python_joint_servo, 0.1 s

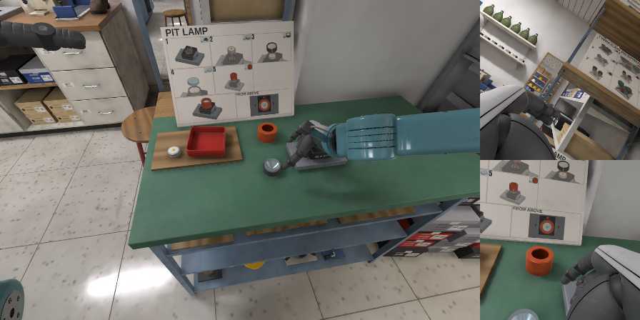R joints 117 68 -118 133 34 -60 127, 532 -244 77, 27 43 -86, 85 -53 0, 57, tips 15 -1 124, 15 98 125, 6 44 74. L joints 56 17 -8 142 30 -76 90, 514 103 402, 44 -90 -7, -86 -40 -31, 96, tips 15 12 123, 21 -106 124, 4 -106 125. Torso joints 182. Base. Camera 201 -21 453, 65 -18 -73, -27 -96 0
right.servo_j([2.042, 1.195, -2.067, 2.318, 0.591, -1.039, 2.211])
right.gripper.move(0.057)
right.move_thumb(0.015, -0.001, 0.124)
right.move_index(0.015, 0.098, 0.125)
right.move_middle(0.006, 0.044, 0.074)
left.servo_j([0.980, 0.290, -0.141, 2.478, 0.526, -1.320, 1.575])
left.gripper.move(0.096)
left.move_thumb(0.015, 0.012, 0.123)
left.move_index(0.021, -0.106, 0.124)
left.move_middle(0.004, -0.106, 0.125)
torso.move(0.182)
base.move(0.000, 0.000, 0.000)

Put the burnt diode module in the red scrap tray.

right.servo_j([2.089, 1.249, -2.092, 2.327, 0.600, -1.044, 2.224])
right.gripper.move(0.040)
right.move_thumb(0.016, 0.013, 0.110)
right.move_index(0.015, 0.085, 0.118)
left.servo_j([0.976, 0.290, -0.141, 2.478, 0.525, -1.317, 1.574])
